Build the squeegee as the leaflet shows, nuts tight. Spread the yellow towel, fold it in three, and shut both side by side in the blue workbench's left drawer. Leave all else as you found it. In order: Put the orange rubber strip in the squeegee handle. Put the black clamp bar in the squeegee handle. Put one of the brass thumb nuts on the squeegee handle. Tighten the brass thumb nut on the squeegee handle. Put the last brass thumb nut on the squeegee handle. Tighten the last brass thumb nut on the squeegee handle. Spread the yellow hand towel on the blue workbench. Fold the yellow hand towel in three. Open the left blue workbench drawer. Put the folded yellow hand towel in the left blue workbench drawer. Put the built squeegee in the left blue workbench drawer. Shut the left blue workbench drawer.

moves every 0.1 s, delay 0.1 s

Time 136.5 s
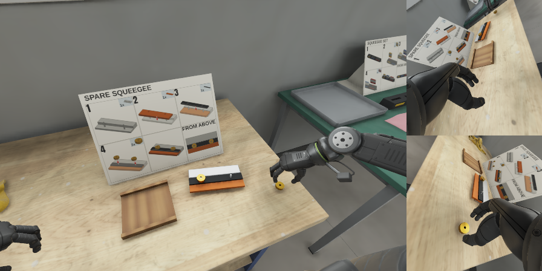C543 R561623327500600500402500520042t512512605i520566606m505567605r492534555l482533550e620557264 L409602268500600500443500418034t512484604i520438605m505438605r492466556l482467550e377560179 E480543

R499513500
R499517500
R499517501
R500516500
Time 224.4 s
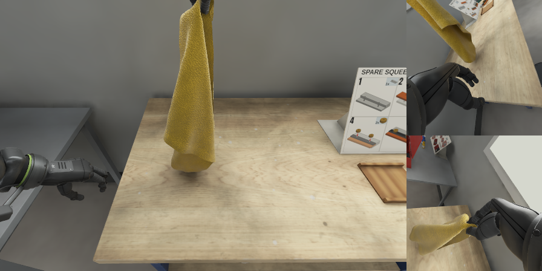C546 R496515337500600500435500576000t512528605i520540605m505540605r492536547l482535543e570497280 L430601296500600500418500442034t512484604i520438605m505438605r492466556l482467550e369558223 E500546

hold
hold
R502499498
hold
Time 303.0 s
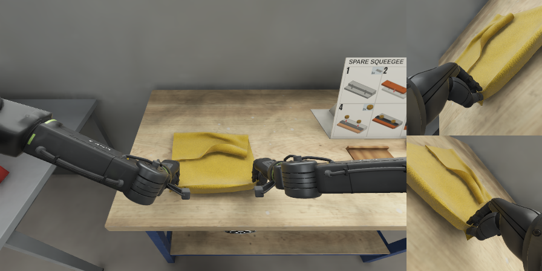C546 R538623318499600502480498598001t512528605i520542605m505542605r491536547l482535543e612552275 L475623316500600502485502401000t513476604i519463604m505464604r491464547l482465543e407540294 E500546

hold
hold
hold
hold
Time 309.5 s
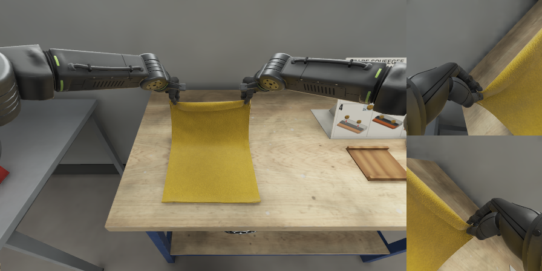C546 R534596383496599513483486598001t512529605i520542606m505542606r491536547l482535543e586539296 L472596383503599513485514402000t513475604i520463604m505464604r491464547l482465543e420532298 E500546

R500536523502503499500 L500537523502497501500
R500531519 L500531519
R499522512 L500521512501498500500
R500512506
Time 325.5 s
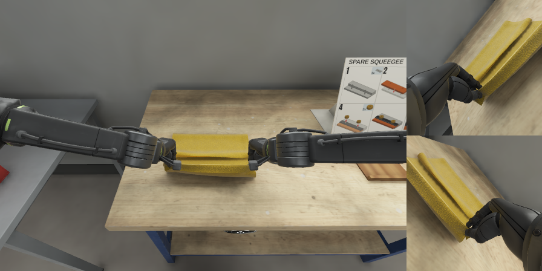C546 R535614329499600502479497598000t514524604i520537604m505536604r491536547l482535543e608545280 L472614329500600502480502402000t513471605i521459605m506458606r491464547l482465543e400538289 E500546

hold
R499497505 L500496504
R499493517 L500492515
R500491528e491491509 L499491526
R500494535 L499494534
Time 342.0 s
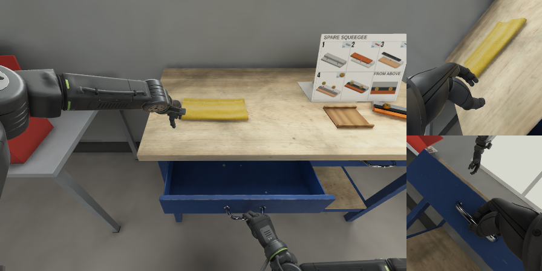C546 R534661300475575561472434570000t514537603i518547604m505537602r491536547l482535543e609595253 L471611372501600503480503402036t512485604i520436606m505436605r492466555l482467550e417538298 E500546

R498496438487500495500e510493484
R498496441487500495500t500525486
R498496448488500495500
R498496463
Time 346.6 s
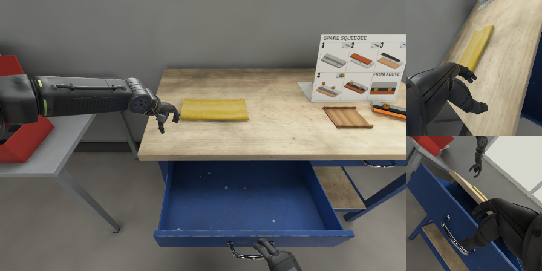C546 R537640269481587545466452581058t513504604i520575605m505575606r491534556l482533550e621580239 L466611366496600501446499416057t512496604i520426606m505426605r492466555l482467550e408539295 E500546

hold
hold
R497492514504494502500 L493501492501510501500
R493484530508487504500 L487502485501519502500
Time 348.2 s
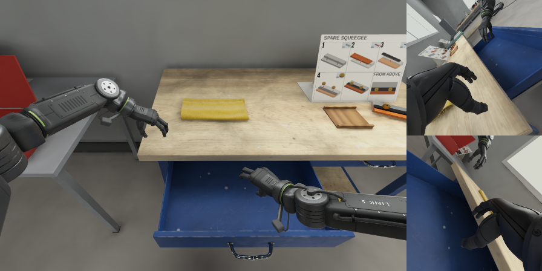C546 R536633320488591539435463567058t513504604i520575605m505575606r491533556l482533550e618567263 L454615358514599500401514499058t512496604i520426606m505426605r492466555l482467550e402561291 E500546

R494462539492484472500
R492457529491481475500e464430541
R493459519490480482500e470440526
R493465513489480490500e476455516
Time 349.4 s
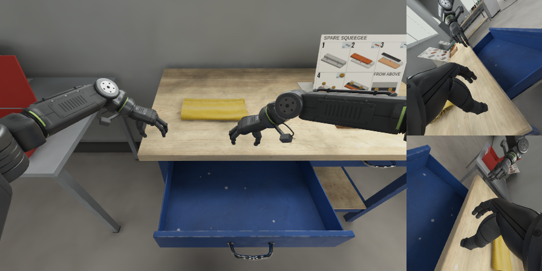C546 R532612348504599512401502516058t513504604i520575605m505575606r491533556l482533550e599546288 L453615358515599500401515500058t512496604i520426606m505426605r492466555l482467550e403561292 E500546

R498507526493488515500
hold
R499501503499498503500
hold
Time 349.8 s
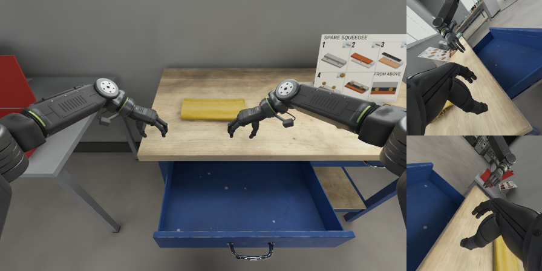C546 R530614357485599500401485501058t513504604i520575605m505575606r491533556l482533550e590558294 L453615358515599500401515500058t512496604i520426606m505426605r492466555l482467550e403561291 E500546

R501499499 L500499498
hold
hold
B502499500
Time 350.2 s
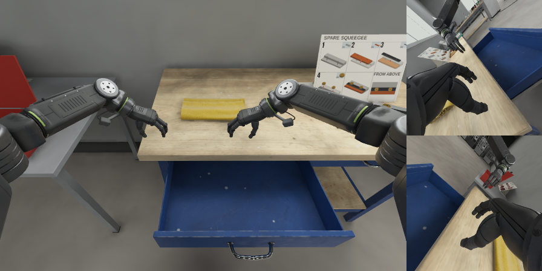C546 R530614358485599500401485500058t513504604i520575605m505575606r491533556l482533550e590558295 L453615358515599500401515500058t512496604i520426606m505426605r492466555l482467550e403561291 E500546

B508497500
B517494500
B526491501
B534489501
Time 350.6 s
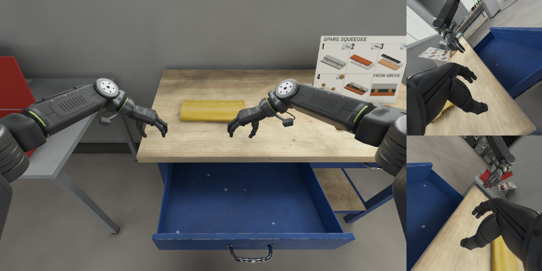C546 R531614359485599500401485501058t513504604i520575605m505575606r491533556l482533550e590559296 L453614359515599500401515500058t512496604i520426606m505426605r492466555l482467550e403562293 E500546

B541486501
B546484500
B549483501
B550483501
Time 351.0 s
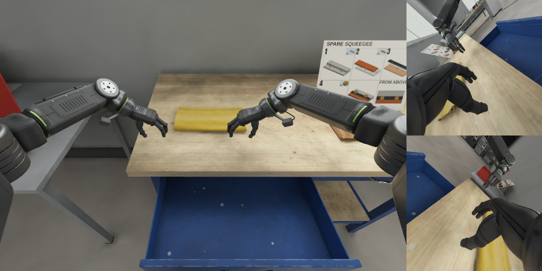C546 R530615358485599500401485501058t513504604i520575605m505575606r491533556l482533550e590559295 L453615358515599500401515500058t512496604i520426606m505426605r492466555l482467550e403562292 E500546

B549483501
B547484500
B544485500
B538487501
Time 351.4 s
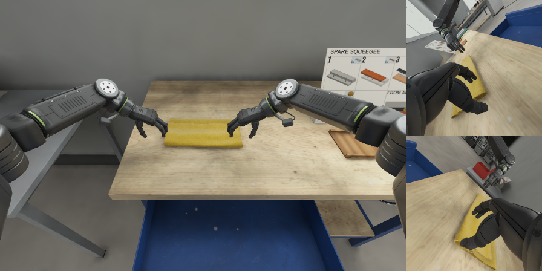C546 R530615358485599500401485501058t513504604i520575605m505575606r491533556l482533550e590558294 L453615358515599500401515500058t512496604i520426606m505426605r492466555l482467550e402561291 E500546

B531490501
B523492500
B515495500
hold
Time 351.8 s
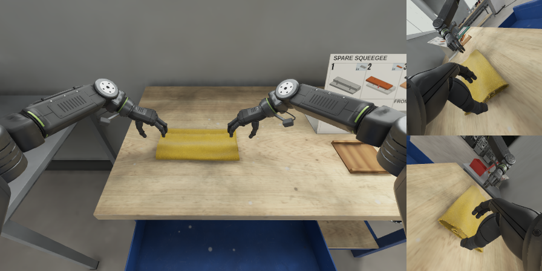C546 R530615357485599500401485501058t513504604i520575605m505575606r491533556l482533550e590558293 L453615357515599500401515500058t512496604i520426606m505426605r492466555l482467550e402561290 E500546

hold
hold
hold
hold
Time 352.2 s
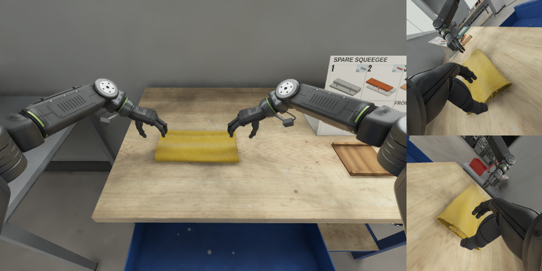C546 R530614358485599500401485501058t513504604i520575605m505575606r491533556l482533550e590558295 L453614358515599500401515500058t512496604i520426606m505426605r492466555l482467550e402561291 E500546

hold
hold
hold
R499500499 L501500499
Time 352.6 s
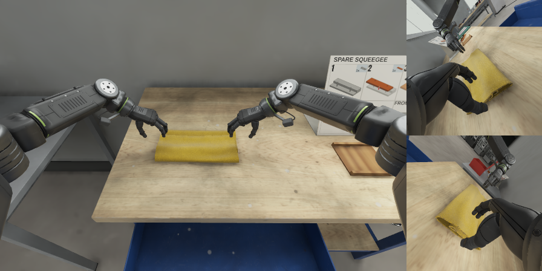C546 R530615358485599500401485501058t513504604i520575605m505575606r491533556l482533550e590558294 L453615358515599500401515500058t512496604i520426606m505426605r492466555l482467550e402561291 E500546

R495507504 L506507504
R491516510 L513516511
R487524516 L518523516
R486528518 L520527518
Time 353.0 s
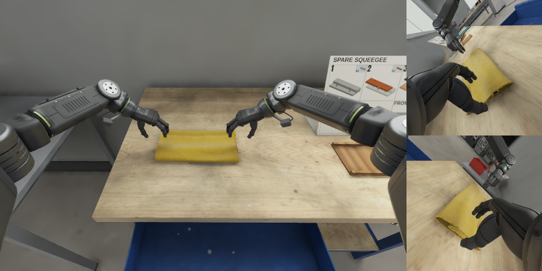C546 R529616360485599500401485501058t513504604i520575605m505575606r491533556l482533550e587560296 L455617360515599500401515500058t512496604i520426606m505426605r492466555l482467550e405563293 E500546

R488526514 L517526514
R491523508 L512522508
R495519503 L506519502
R498517499 L502516499
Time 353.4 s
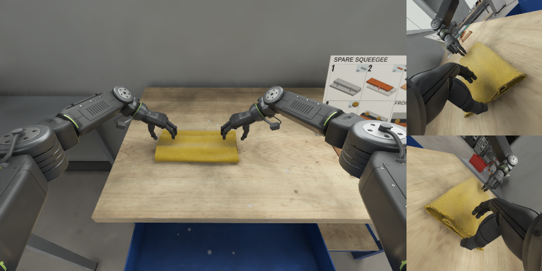C546 R525624364485599499401485501058t513504604i520575605m505575606r491533556l482533550e577566299 L460624364515599499401515500058t512496604i520426606m505426605r492466555l482467550e417568297 E500546

R499512499 L500512498
R500507498
hold
hold
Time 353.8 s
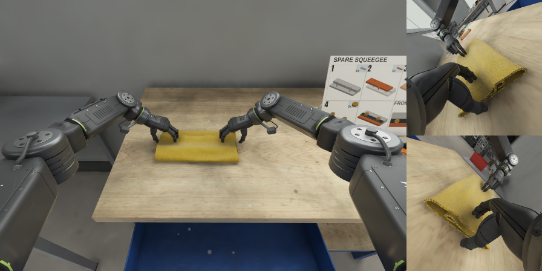C546 R524630365485599500401485501058t513504604i520575605m505575606r491533556l482533550e575569300 L461630366515599500401515501058t512496604i519426606m505426605r492466555l482467550e419571298 E500546

hold
Rt500504500i500496500m500497499 L500501499t501496500i501501499m500503500
Rt500506500i500494500m500495500 Lt500494500i500504500m500505500
Li500504500
Ri500494500m500495500 Lt500494500i500506500m500505500
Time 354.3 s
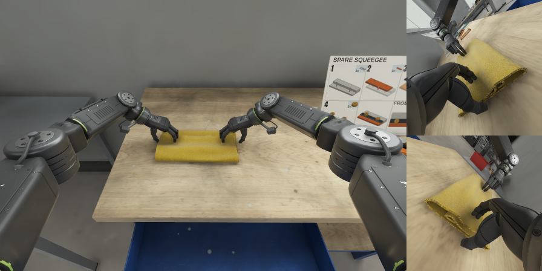C546 R525630365485599500401485501055t512505604i520572605m505573605r491533556l482533550e575569300 L461630366515599500401515500054t512494604i520427605m505428605r492466555l482467550e420571299 E500546

Rt500506500i500495500m500495500 L500501499t500494500m500505500
Rt500506500i500495500m500495500 Li500505500m500505500
Ri500495500m500495500 Lt500495500i500505500m500505500
Rt500505500i500495500m500495500 Lt500495500i500505500m500505500
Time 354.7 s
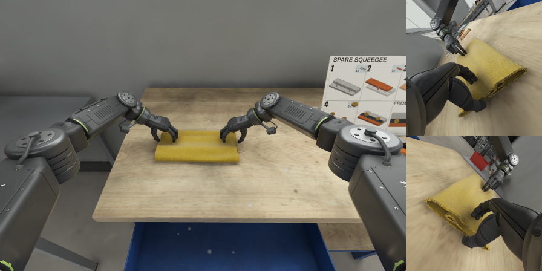C546 R524630365485599500401485501047t512509604i520568605m505570606r491533556l482533550e575569300 L461630366515599500401515501047t512490604i520431605m506430605r492466555l482467550e420571299 E500546

R501501499t500505500i500495500m500495500 Li500505500m500505500
Ri500495500m500495499 Lt500496500i500505500m500506499
Rt500504500i500495500m500494499 Lt500496500i500505500
Rt500504500i500495500 Lt500496500i500505500
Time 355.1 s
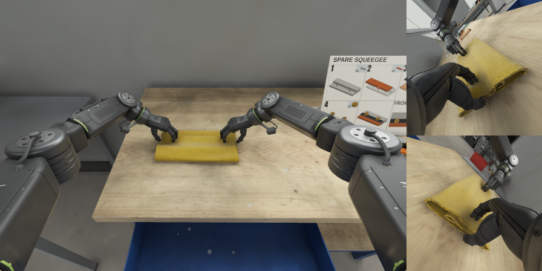C546 R524630365485599500401485500040t512514604i520566605m505567605r491533556l482533550e574569300 L461630366515599500401515501040t512486604i520435605m506432606r492466555l482467550e420571298 E500546

Rt500504500i500495500m500495500 Li500505500m500505500
Rt500504500i500494500m500495500 Lt500496500i500506500m499505500
Rt500504500i500494500 Li500506500
Ri500493500m500495500 Lt500496500i500507499m500506499
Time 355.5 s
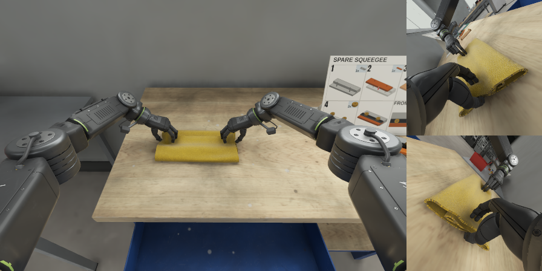C546 R524630365485599500401485500034t512518604i520564606m505565606r491533556l482533550e574569300 L461630366516599500401516501034t513482604i520437606m506434606r492466555l482467550e420571298 E500546

Rt500504500i500492499m500494499 Lt500496500i500508499
Ri500491499 Li499508499
Rt500504500i499497499m500498499 Lt500496500i499505500m499506500
Rt500504500 Lt500496500i499501500
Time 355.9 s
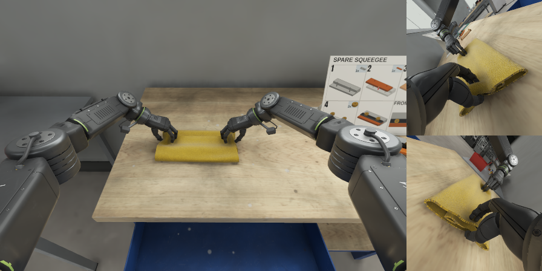C546 R524630365484599500401484500028t513521604i521560606m506563606r491533556l482533550e574569300 L461630366516599500401516501028t513479604i521440606m506435606r492466555l482467550e420571298 E500546

Rt500504500 Lm499501499
Rm500499500 Lt500496500m500501499
Rt500503500i500498500m500499500
Rt500504500 Lt500496500i500502499m500501500
Rm500499500 Lt500496500
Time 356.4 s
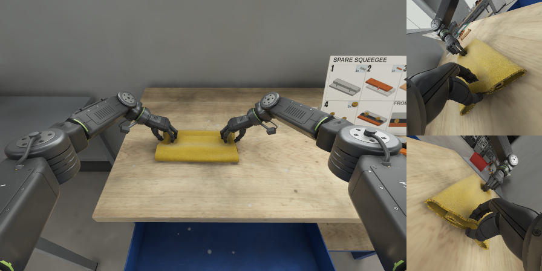C546 R524630365485599500401485500025t513525604i520561606m505565605r491533556l482533550e574569300 L461630366516599500401516501025t513474605i520439606m505434606r492466555l482467550e420571299 E500546

Rt500504500 Lt500496500
Rt500504500m500499500 Lt500496500i500501500
Rt500504500 Lt500495500
Rt500504500
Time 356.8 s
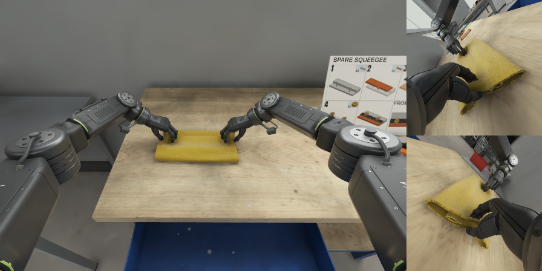C546 R524630365485599500401485500021t513530605i520562606m505565605r491533556l482533550e574569300 L461630366515599500401515501022t513470605i520438606m505434606r492466555l482467550e420571298 E500546

Rt500504500 Lt500495500
Rt500505500 Lt500495500
Rt500505500 Lt500494500
Rt500506500 Lt500493500
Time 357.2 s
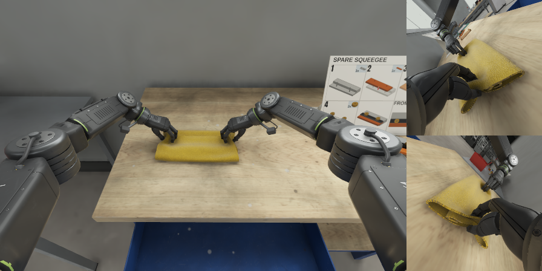C546 R524630365485599500401485500017t513533605i520562606m505565605r491533556l482533550e574569300 L461630366515599500401515501017t512466605i520438606m505434606r492466555l482467550e420571298 E500546

Rt500507499 Lt501492497i499505499m500504499
Rt501514494i499491498m500493498r500500499 Lt502479491i498513497m500512497r500500498l500499498
Rt503527488i498483496m499485496r500500497l501500498 Lt504470483i498519495m499518494l501500498
Rt504532482i498478494m499481494 Lt504470483i498519495m499519494r500500497
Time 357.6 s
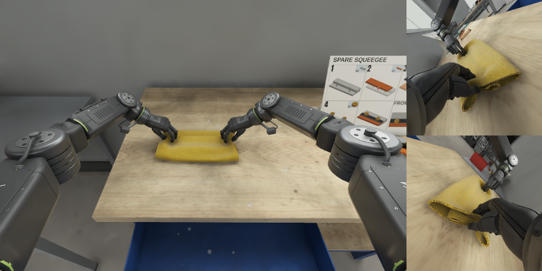C546 R524630365485599500401485500010t513540604i520562606m505564605r491533555l482533550e574569300 L461630366515599500401515501007t513457603i520439605m506436605r492466555l482467549e420571298 E500546

Ll501500498
R501502499r500500498l500500498 Lt504475485r500500498
Rr500500498 L499502499t504474485i498519495r500500498l500500498
Rr500500498l500500498 Lr500500498l500500498
Rr500500498l500501498 Lt504474484i498519494r500500498
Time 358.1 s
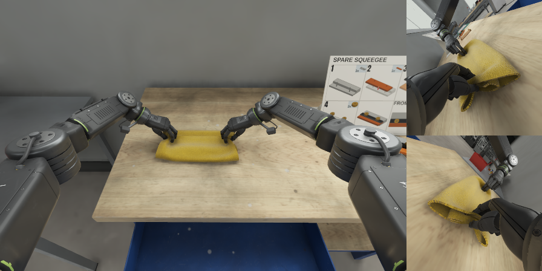C546 R524630365484599500401484501006t513543604i521560606m505562605r492533552l482533546e574569300 L461630366516599500401516501004t513455603i520440606m505438605r492466551l483467546e420571299 E500546

R501503499r500500498 Lr500500498l500500498
Rr500500498l500501498 Lr500500498l500499498
Rr500501498 Lr500499498
Rl500501498 L499503499
Ll500499499
R501503499r500501499 Lr500499499
R501504499
Rr500501499 L499503499
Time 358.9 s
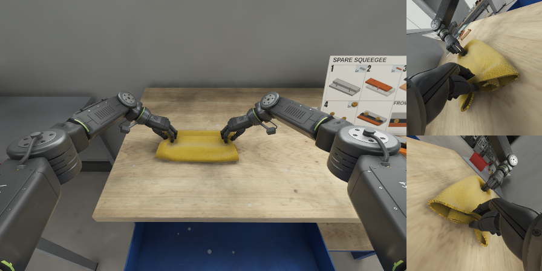C546 R524630366484599500401484501006t513543604i521560606m505562605r492534548l482535543e574569300 L461630366516599500401516501003t513455603i520440606m505438605r492465548l482465543e421571299 E500546

Rr500501499 Lr499499499
hold
hold
Rr500501500
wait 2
R501494497 L499494497
R501484496e510487499 L499484495
R501474494e516481498 L499474493e480483496
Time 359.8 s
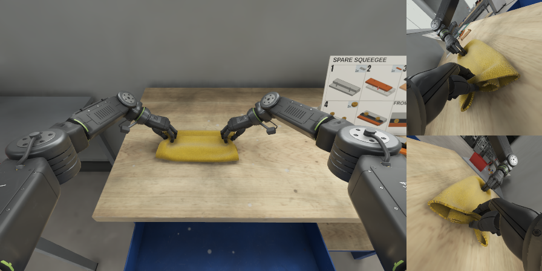C546 R524630366484599500401484501006t513543604i521560606m505562605r492536547l482535543e574569300 L461630366516599500401516501003t513455603i520440606m505438605r491464547l482465543e420571299 E500546

R501467491t504529483e518478496 L499466491
R501463486m500484495e521477494 L499463486
R501463482 L499463482
R501463477 L499463477
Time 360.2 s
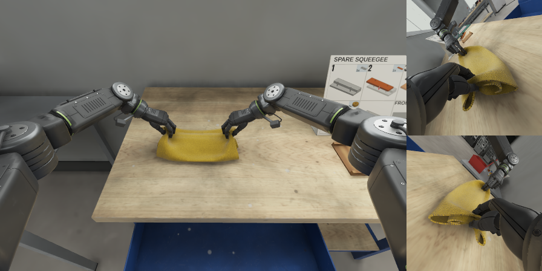C546 R524621363485599500401485501005t513543604i521560606m505562605r492536547l482535543e581562298 L461620363515599500401515501003t513455603i520440606m505438605r491464547l482465543e412565296 E500546

R501464473i496479494 L499464473500500500500
R501464469 L499464470
R500464468 L499464468
R500467469i498479493m499483494e522479486 L499466469e476481484
